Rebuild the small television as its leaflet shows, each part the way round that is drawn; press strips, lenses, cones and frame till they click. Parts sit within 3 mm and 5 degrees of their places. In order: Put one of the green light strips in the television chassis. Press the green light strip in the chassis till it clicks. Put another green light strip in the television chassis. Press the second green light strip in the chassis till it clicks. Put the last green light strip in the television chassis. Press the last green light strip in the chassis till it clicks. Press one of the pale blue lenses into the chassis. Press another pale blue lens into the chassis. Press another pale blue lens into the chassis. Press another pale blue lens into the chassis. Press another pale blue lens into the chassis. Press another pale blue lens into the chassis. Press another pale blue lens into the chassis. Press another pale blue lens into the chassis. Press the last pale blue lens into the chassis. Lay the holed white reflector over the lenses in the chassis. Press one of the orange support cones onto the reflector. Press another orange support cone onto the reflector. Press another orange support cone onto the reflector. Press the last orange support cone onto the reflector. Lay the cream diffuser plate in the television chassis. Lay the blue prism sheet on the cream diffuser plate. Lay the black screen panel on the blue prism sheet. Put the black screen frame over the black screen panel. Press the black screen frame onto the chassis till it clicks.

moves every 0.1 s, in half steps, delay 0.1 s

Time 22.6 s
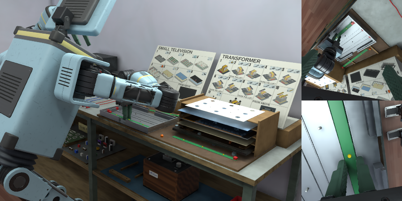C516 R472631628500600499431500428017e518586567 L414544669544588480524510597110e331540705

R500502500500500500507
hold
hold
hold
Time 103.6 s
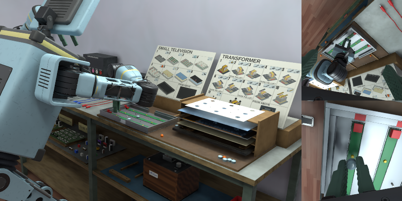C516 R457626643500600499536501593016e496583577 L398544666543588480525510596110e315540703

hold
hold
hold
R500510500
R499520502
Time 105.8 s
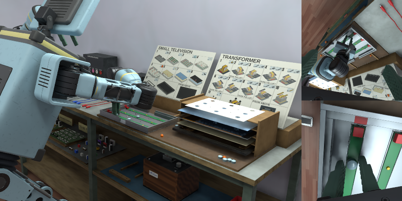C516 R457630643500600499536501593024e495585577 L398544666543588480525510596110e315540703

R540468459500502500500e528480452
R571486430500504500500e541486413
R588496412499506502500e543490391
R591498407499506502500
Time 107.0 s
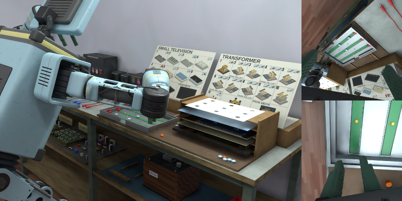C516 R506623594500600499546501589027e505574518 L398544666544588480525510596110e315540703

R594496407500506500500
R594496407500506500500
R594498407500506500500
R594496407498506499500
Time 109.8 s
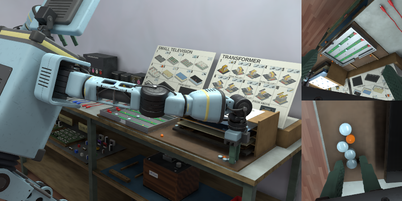C516 R581632521499600500559500581027e504572514 L398544666543588480525510596110e315540703

hold
R500498500500502500482
hold
hold
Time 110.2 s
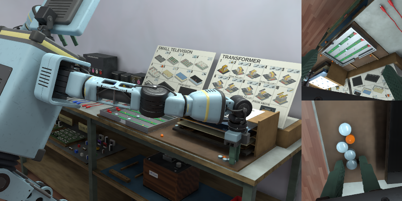C516 R581633521499600500559500581018e504573515 L398544666543588480525510596110e315540703

hold
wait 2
R498478503
R492460509
R475466523
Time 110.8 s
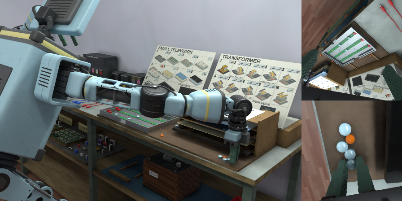C516 R581631521499600500559500581016e504572514 L398544666543588480525510596110e315540703

R459484539
R449492547502498501500
R436492562
R422492575
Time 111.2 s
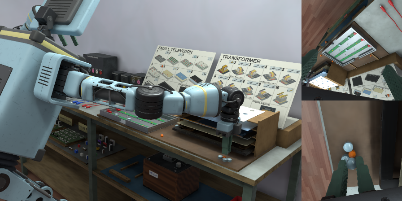C516 R571625530500600500559500581016e499570500 L398544666543588480525510596110e315540703

R412492583e482484464
R409492588e486484476
R408492590
R406492589
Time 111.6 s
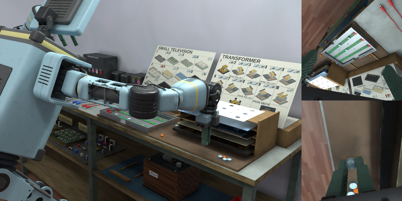C516 R555624545500600500559500581016e496568495 L398544666543588480525510596110e315540703

R406490589
R407490592
R407492592
R407492592
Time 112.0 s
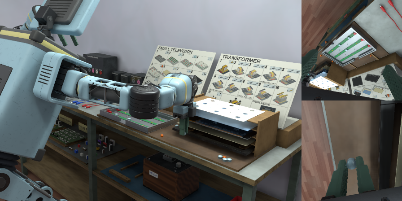C516 R532621567500600500559501581016e498569499 L398544666543588480525510596110e315540703

R409494593e524516554
R411498594e526518566
R413506593e526522575
R415514594e523528588
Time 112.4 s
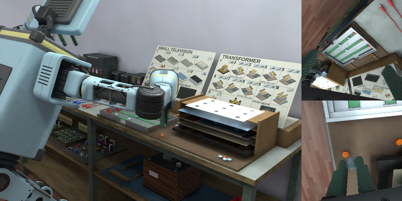C516 R512621586500600499559501581016e503573512 L398544666543588480525509596110e315539703

R424518587e518528589
R435520580e512526583
R450518561e506520566
R466514543e502512548
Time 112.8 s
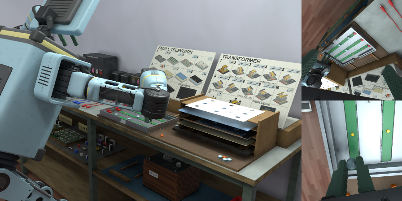C516 R498624603500600499559501581016e506578527 L398544666543588480525510596110e315540703

R482508522e500508523
R495502509
hold
hold
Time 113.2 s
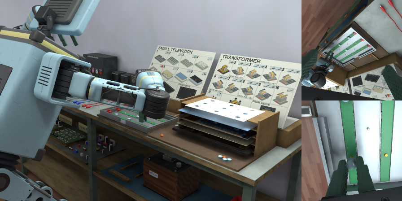C516 R493626609500600500559501581016e506580533 L398544666543588480525510596110e315540703

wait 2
R500510500
R500520500
R500522500
R500520500
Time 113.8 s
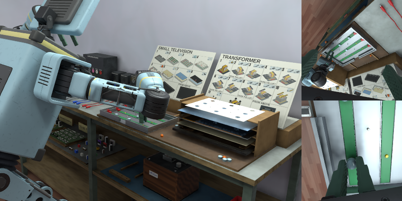C516 R493628609500600500559501581016e506581533 L398544666543588480525510596110e315540703

R500518500
R500518500
R500522500
R500526500
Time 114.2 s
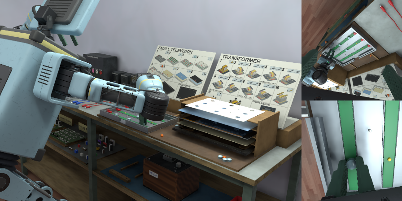C516 R493631609500600500559500581016e506582533 L397544666544588480525509596110e315540703

R500526500
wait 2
R500514500
R500502500499500502510
R500500500499500502508
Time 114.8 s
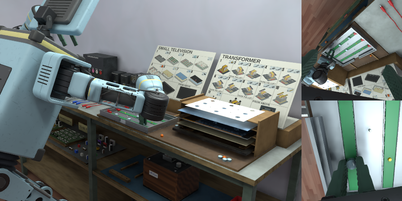C516 R493631609500600500559500581016e506582533 L397544666544588480525509596110e315540703

R500498500
hold
R500494500
R504476498
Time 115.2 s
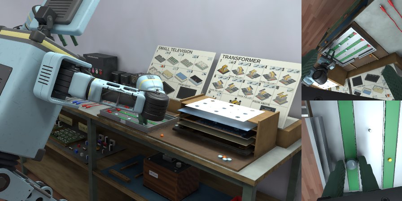C516 R493631609499600499559501581024e506582533 L398544666543588480525510596110e315540703

R512460488
R536464463500500500503
R562478434
R580488415e490468411
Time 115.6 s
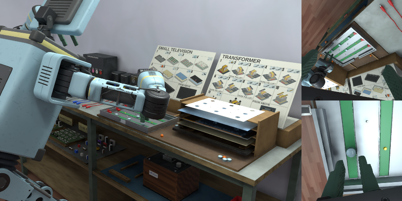C516 R497624605499600499559501581027e506579529 L398544666544588480525510596110e315540703

R587490410
R587492410
R587496410
R588498408
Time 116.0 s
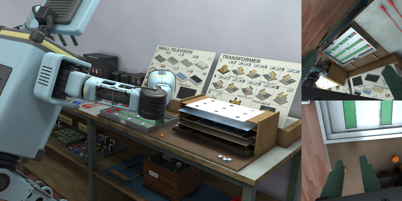C516 R517622584499600500559501581027e502572507 L398544666543588480525510596110e315540703

R588496408
R588496408
R586496409
R587496410
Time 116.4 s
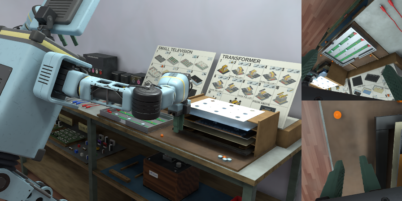C516 R537621564498600500559501581027e497569497 L398544666544588480525510596110e315540703

R588498408
R588498408
R585496410
R577498420e508498514
